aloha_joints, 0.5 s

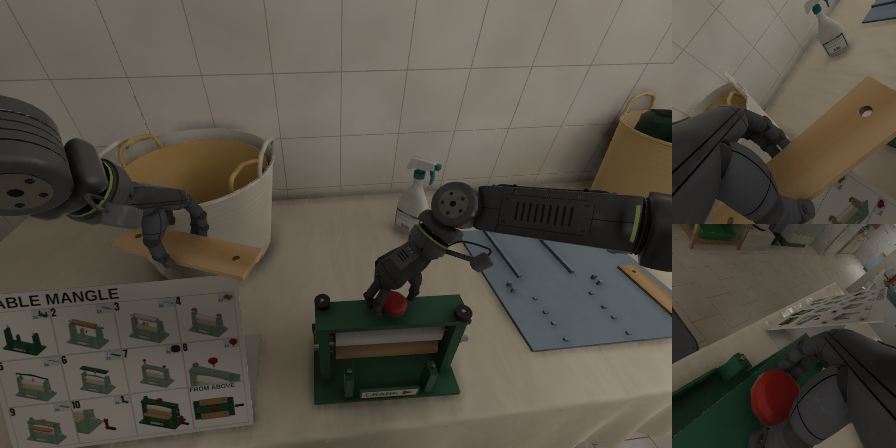R joints 100 49 -111 102 129 -58 -70, 454 -134 220, 0 -1 -100, -29 96 -1, 57, tips 13 4 105, 20 74 105, 5 74 105, -8 34 56, -18 33 50. L joints 135 62 -116 128 89 -62 46, 451 179 383, -1 -1 -100, -93 36 0, 47, tips 13 -10 104, 20 -70 105, 5 -70 105, -8 -36 47, -18 -35 43. Torso joints 746. Base. Camera 139 -7 663, 77 -6 -63, -7 -100 0
[2.353, 1.083, -2.029, 2.230, 1.551, -1.078, 0.810, 0.58, 0.013, -0.010, 0.104, 0.020, -0.070, 0.105, 0.005, -0.070, 0.105, -0.008, -0.036, 0.047, -0.018, -0.035, 0.043, 1.744, 0.850, -1.941, 1.773, 2.254, -1.013, -1.222, 0.71, 0.013, 0.004, 0.105, 0.020, 0.074, 0.105, 0.005, 0.074, 0.105, -0.008, 0.034, 0.056, -0.018, 0.033, 0.050, 0.746, 0.000, 0.000, 0.000]

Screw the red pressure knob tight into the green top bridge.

[2.355, 1.084, -2.028, 2.231, 1.553, -1.079, 0.810, 0.40, 0.014, -0.029, 0.101, 0.019, -0.061, 0.104, 0.005, -0.061, 0.103, -0.008, -0.035, 0.047, -0.018, -0.035, 0.042, 1.712, 0.702, -1.910, 1.592, 2.343, -1.329, -1.674, 0.71, 0.013, 0.004, 0.105, 0.020, 0.075, 0.105, 0.005, 0.075, 0.105, -0.008, 0.034, 0.056, -0.018, 0.033, 0.050, 0.746, 0.000, 0.000, 0.000]
